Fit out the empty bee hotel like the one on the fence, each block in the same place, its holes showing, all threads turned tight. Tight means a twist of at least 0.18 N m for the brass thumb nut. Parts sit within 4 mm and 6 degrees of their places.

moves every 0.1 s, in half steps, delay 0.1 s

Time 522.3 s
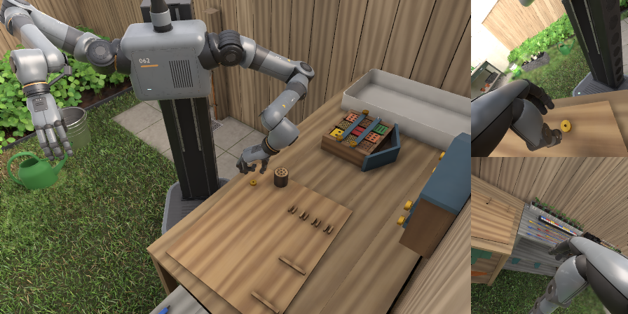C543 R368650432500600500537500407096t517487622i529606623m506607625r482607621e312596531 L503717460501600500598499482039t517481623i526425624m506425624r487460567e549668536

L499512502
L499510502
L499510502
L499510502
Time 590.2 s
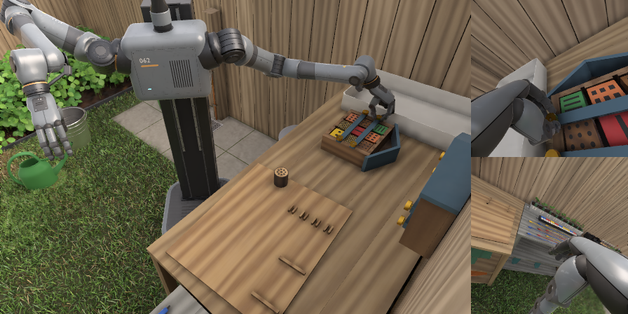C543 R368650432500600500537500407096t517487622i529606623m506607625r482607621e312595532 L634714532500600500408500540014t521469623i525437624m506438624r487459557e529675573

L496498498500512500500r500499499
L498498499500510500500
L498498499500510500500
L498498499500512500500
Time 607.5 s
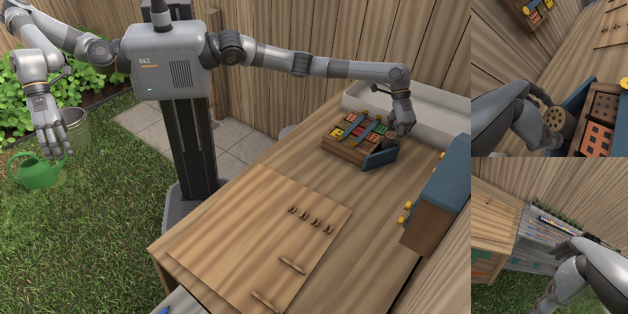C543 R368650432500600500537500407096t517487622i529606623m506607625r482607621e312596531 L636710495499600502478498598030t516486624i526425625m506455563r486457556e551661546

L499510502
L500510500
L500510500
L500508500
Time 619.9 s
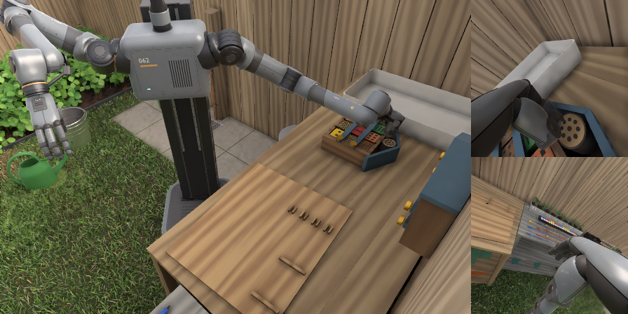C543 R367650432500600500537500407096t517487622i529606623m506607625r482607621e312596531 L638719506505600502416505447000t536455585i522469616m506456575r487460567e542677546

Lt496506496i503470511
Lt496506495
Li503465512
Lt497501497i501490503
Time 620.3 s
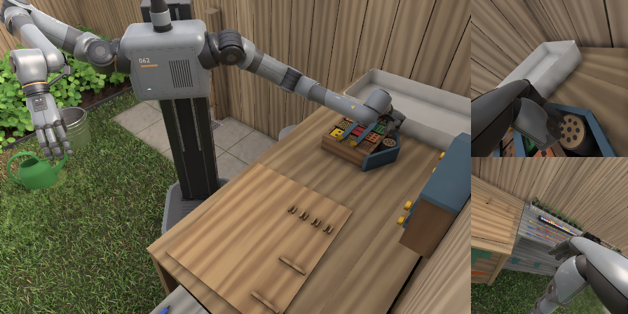C543 R367650432500600500537500407096t517487622i529606623m506607625r482607621e312596531 L638719506505600503416505447000t533459581i524444627m506456575r487460567e542677546

L502500501t497500498i499508498
L500496500i499510497
L500490500t497499499i499509498
L500488500i500503499
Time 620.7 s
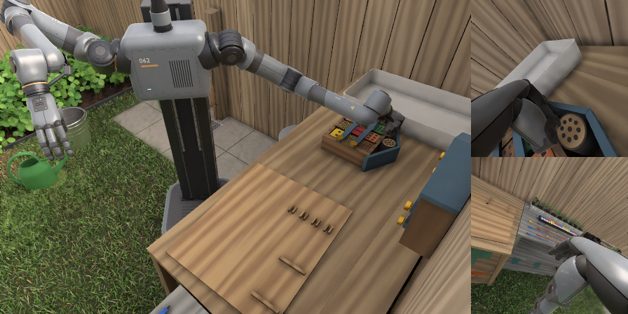C543 R368650432500600500537500407096t517487622i529606623m506607625r482607621e312596531 L638719506504600503416505447000t530459582i524448625m506456575r487460567e542677546

L500490500t498498499i500503499
L500492500t498498499
Lt497498499i500503499
Li500501500
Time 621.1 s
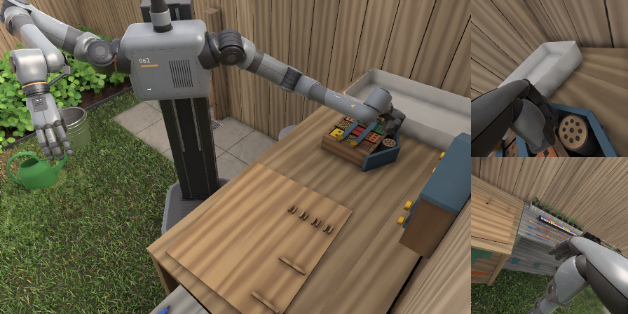C543 R367650432500600500537500407096t517487622i529606623m506607625r482607621e312596531 L638717506505600503416505447000t527457581i524452624m506456575r487460567e542677546

Lt498499499
hold
Lt499499500
L500502500
L500506500
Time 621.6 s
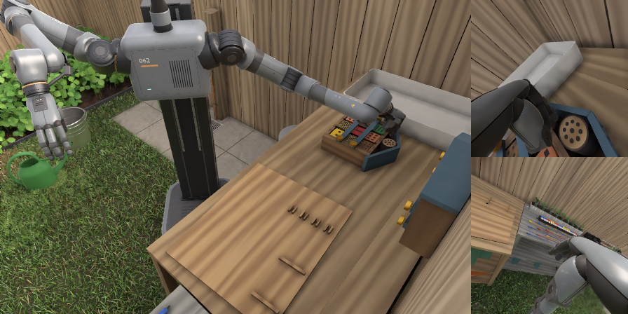C543 R367650432500600500537500407096t517487622i529606623m506607625r482607621e312596531 L638717506505600503416505447000t524456581i524452624m506456575r487460567e542677546

L498510499
L498512499
L500512500
L500510500
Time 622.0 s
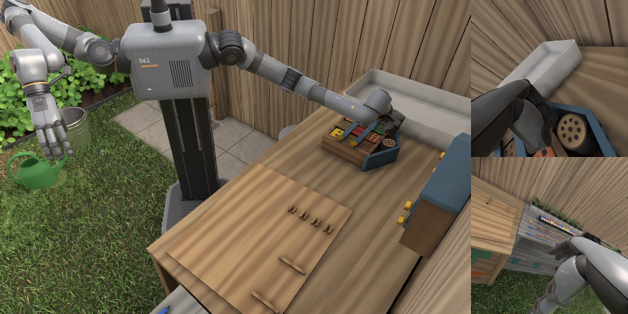C543 R368650432500600500537500407096t517487622i529606623m506607625r482607621e312596531 L638719506505600503416505447000t524456581i524452624m506456575r487460567e541677546

L498510499
L498512499
L498512499
L500510500
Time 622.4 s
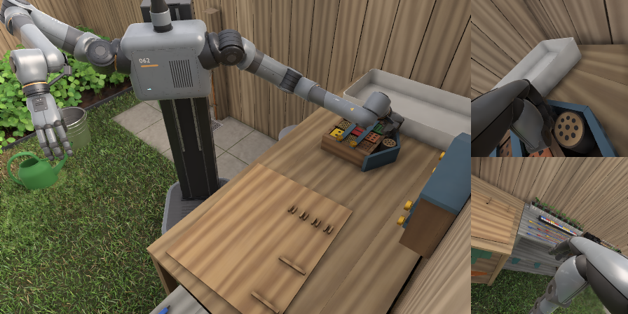C543 R367650432500600500537500407096t517487622i529606623m506607625r482607621e312596531 L638722506504600503416505447000t524456581i524452624m506456575r487460567e541678545

L500510500
L500510500
L499510497
L499510497
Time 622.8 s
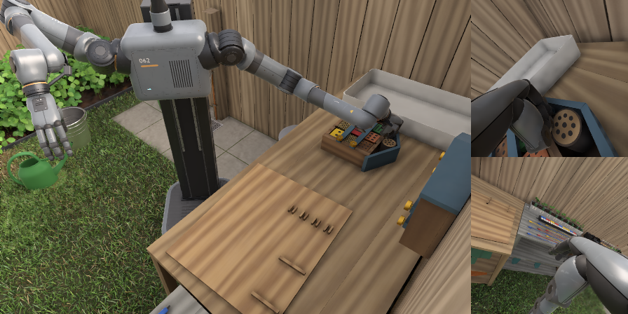C543 R368650432500600500537500407096t517487622i529606623m506607625r482607621e312596531 L638724506504600503416505447000t524456581i524452624m506456575r487460567e541678545

L500508500
L500500500
hold
hold
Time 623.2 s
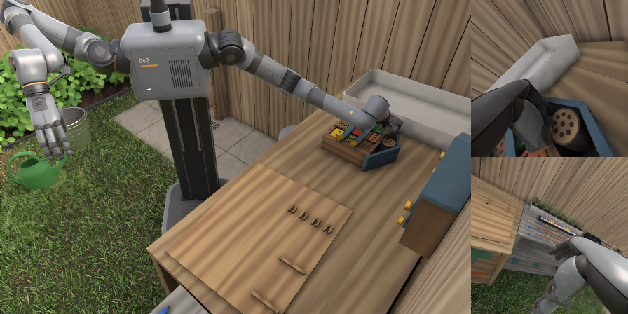C543 R367650432500600500537500407096t517487622i529606623m506607625r482607621e312596531 L637724506504600503416505447000t524456580i524452624m506456575r487460567e541679545

hold
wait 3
L500500500
L498498499
L496496498
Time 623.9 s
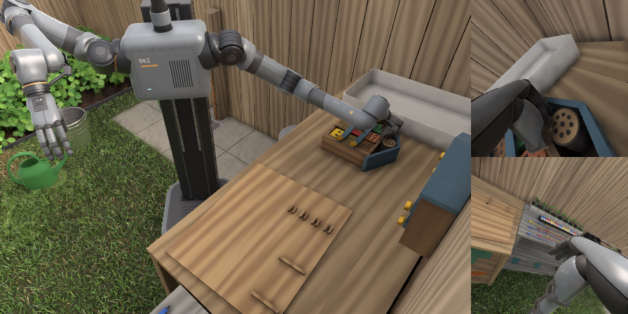C543 R367650432500600500537500407096t517487622i529606623m506607625r482607621e312596531 L637724506504600503416505447000t524456580i524452624m506456575r487460567e541679545

L497498496
L497500496
L496500495
L496500495i500502499
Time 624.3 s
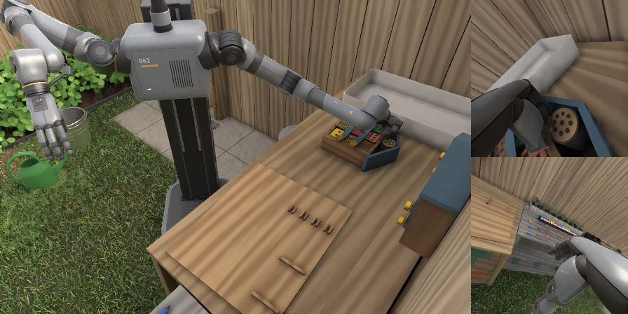C543 R368650432500600500537500407096t517487622i529606623m506607625r482607621e312596531 L637724505505600503416505447000t524456581i524452624m506456575r487460567e540679545

L497500496
L497498496
L496498495i500502499
Li500501500
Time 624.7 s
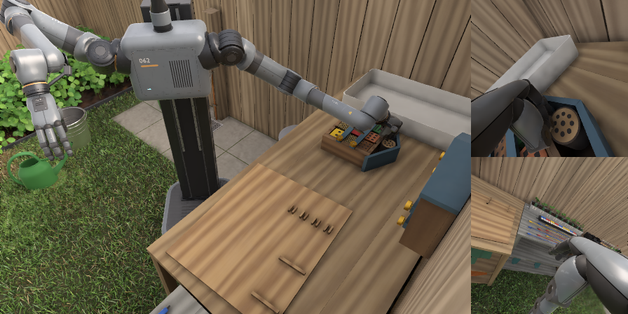C543 R368650432500600500537500407096t517487622i529606623m506607625r482607621e312596531 L636724504505600503416505447000t524456581i523454623m506456575r487460567e540679545

hold
Li500501500
Li500501500
L500500500i500501500
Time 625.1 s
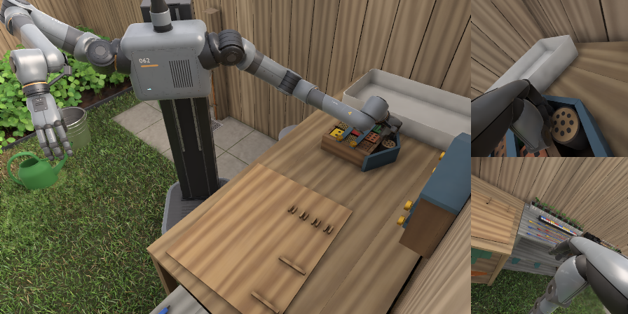C543 R368650432500600500537500407096t517487622i529606623m506607625r482607621e312596531 L636724504505600503416505447000t524456581i524452624m506456575r487460567e540679544

L502500501
L503498504
L503494504
L503488504
L501476503
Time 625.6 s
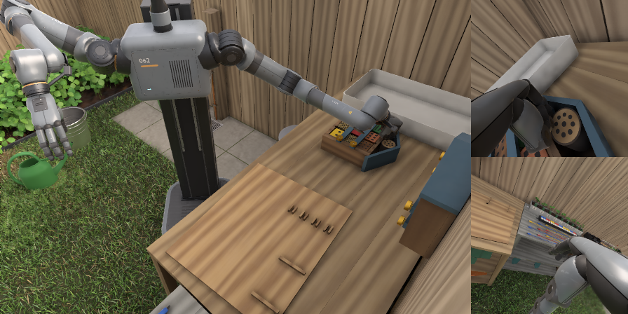C543 R368650432500600500537500407096t517487622i529606623m506607625r482607621e312596531 L636723505504600503416505447000t524456581i523453624m506456575r487460567e541679545

L500462500
L500442500
L499424502
L495416504500510500500
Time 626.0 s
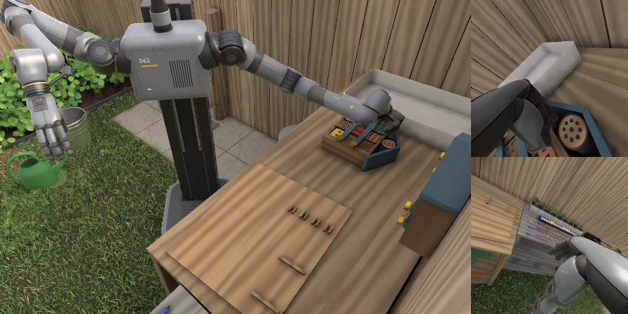C543 R368650432500600500537500407096t517487622i529606623m506607625r482607621e312596531 L636713505505600503416505447000t524456581i523453624m506456575r487460567e542676546

L489422508499524502500e505480539
L479434518498534504500
L469444529498536504500
L457456539500536504500
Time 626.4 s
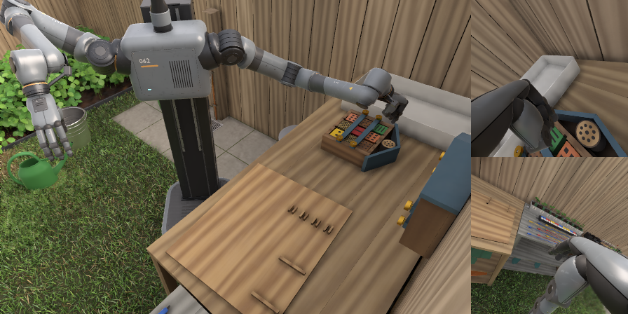C543 R368650432500600500537500407096t517487622i529606623m506607625r482607621e312596531 L633697507504600501407504463000t524456581i523453624m506456575r487460567e541674556

L451468542500536504500
L449478546498536504500
L448480547499536502500
L449482546501534503500e452498561
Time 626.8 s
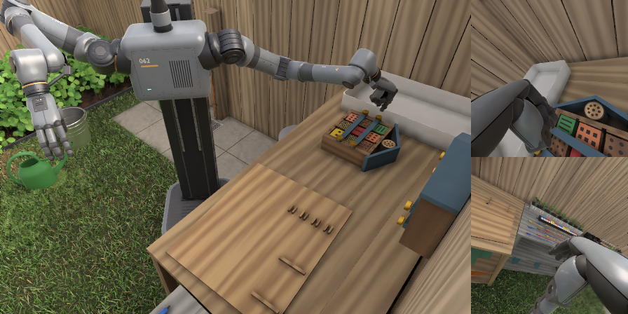C543 R368650432500600500537500407096t517487622i529606623m506607625r482607621e312596531 L623690517502600500401502489000t524456581i523453624m506456575r487460567e531675570

L454484541500530504500
L462488534500524504500
L472492524501518503500
L486496513499510502500
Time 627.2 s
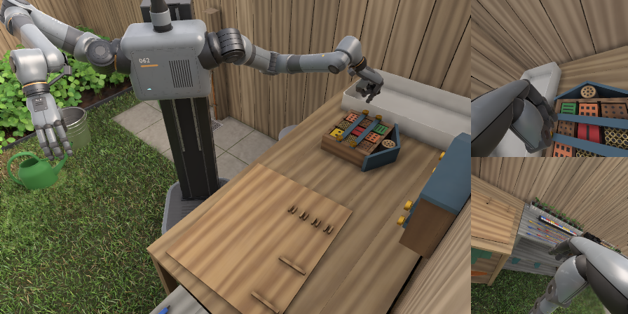C543 R367650432500600500537500407096t517487622i529606623m506607625r482607621e312596531 L613687525501600500401501510000t524456581i523453624m506456575r487460567e523675579

L495498504499504502500
hold
hold
hold
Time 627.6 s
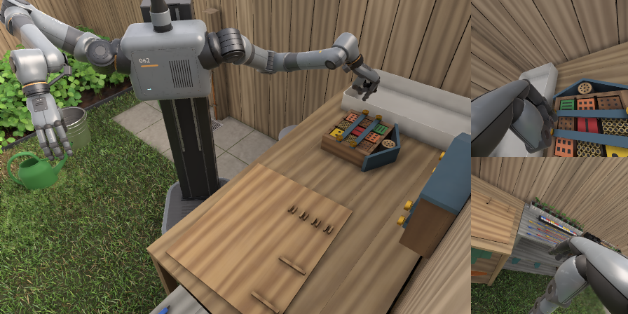C543 R367650432500600500537500407096t517487622i529606623m506607625r482607621e312596531 L612686526500600500401500513000t524456581i523453624m506456575r487460567e522675580

hold
hold
L500502500
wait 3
Lt500500504i500495502m500500502
Lt498504521i502480505m500498515
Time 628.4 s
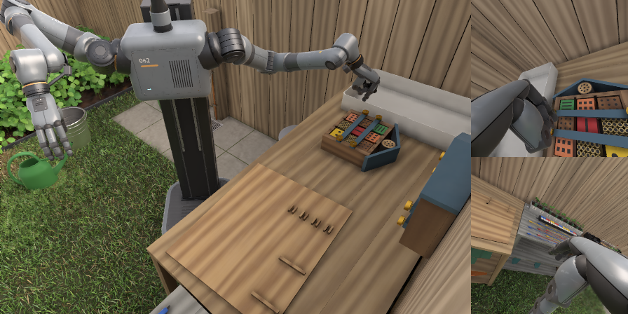C543 R367650432500600500537500407096t517487622i529606623m506607625r482607621e312596531 L612686526500600500401500513000t524456581i524452624m506456576r487460567e522675580

Lt496524539i504460503m500484535
Lt494547537i505452499m500452545
Lt496549520i503466497m500442532
Lt498533503i502479495m500459512
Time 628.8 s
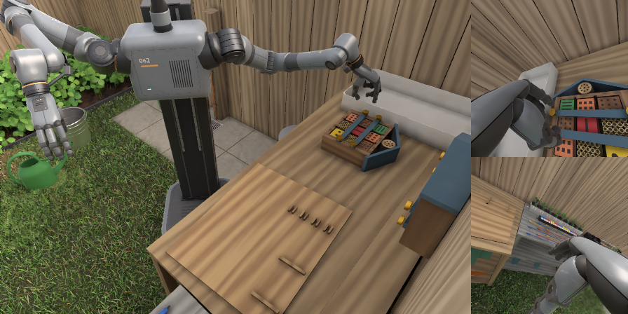C543 R367650432500600500537500407096t517487622i529606623m506607625r482607621e312596531 L612686526500600500401500513071t518496625i528403626m506415624r487460567e522675580

Lt499516497m500478500
Lt499507498
hold
hold
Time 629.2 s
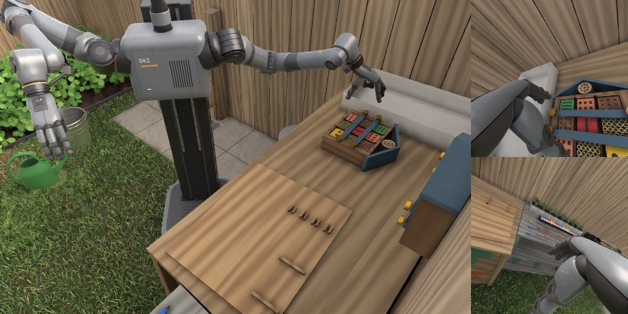C543 R367650432500600500537500407096t517487622i529606623m506607625r482607621e312596531 L612686526500600500401500513096t517512622i529398625m506394624r487460567e522675580

Lt500501500
hold
hold
hold
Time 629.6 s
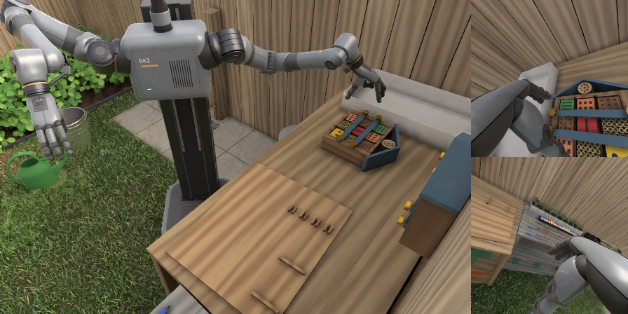C543 R367650432500600500537500407096t517487622i529606623m506607625r482607621e312596531 L612686526500600500401500513096t517513622i529398625m506393624r487460567e522675580

hold
hold
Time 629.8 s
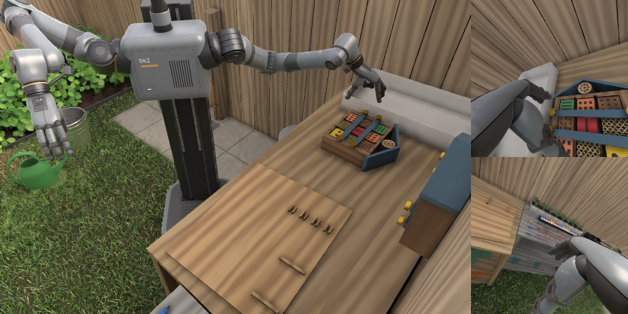C543 R367650432500600500537500407096t517487622i529606623m506607625r482607621e312596531 L612686526500600500401500513096t517513622i529398625m506393624r487460567e522675580

hold
hold
hold
hold
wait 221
done
